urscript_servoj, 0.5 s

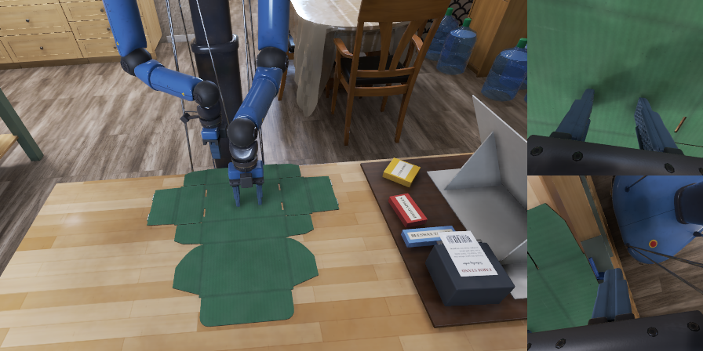R joints -50 -12 104 -1 -92 -33, 258 -4 39, 1 -1 -100, -99 13 -1, 0. L joints -18 3 84 -2 -80 20, 456 99 16, 13 0 -99, -2 100 0, 53. Torso joints 787. Base. Camera 1108 141 705, -74 1 -67, 5 100 -4
servoj([-0.8735, -0.2118, 1.8137, -0.0107, -1.6073, -0.5715]) # right
rq_move(255) # right
servoj([-0.3219, 0.0454, 1.4743, -0.0397, -1.3991, 0.3420]) # left
rq_move(110) # left
set_torso([0.787])
set_base([0.000, 0.000, 0.0000])

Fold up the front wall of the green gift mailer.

servoj([-0.8683, -0.2079, 1.8013, -0.0048, -1.5931, -0.5766]) # right
servoj([-0.3184, 0.0497, 1.4413, -0.0364, -1.3721, 0.3392]) # left
rq_move(109) # left
set_torso([0.786])
set_base([0.000, 0.000, 0.0001])
